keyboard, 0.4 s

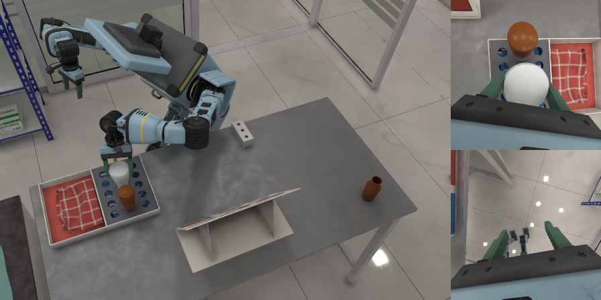R -602 1318 1335, -10 99 -14, -78 0 62, 75. L -351 1358 944, 6 90 -43, -99 0 -13, 76. Base. Camera 2361, 3 79 62, 100 -4 0

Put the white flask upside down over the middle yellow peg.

L> f14 x10
